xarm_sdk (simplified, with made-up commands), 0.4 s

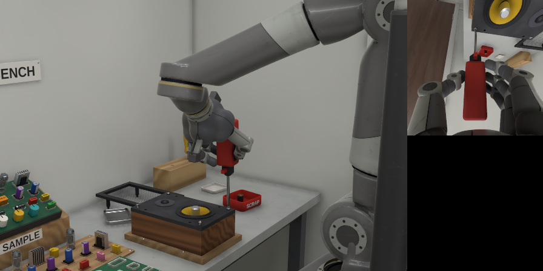R 419 -41 1029, 19 -72 -66, 97 25 1, 35, tips 0 -30 174, 30 28 177, 0 29 178, -30 28 177. Base. Camera -342 869 1341, 66 -72 -23, -74 -68 1
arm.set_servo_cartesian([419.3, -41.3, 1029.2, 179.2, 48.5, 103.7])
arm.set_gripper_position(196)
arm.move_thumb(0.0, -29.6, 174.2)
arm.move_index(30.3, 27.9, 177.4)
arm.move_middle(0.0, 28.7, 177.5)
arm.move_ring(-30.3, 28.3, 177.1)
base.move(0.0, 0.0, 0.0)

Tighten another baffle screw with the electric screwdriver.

arm.set_servo_cartesian([417.6, -42.5, 1028.6, 179.0, 48.2, 102.7])
arm.set_gripper_position(113)
arm.move_thumb(0.0, 7.3, 157.3)
arm.move_index(30.3, 8.3, 171.2)
arm.move_middle(0.0, 5.8, 170.5)
arm.move_ring(-30.3, 7.7, 170.7)
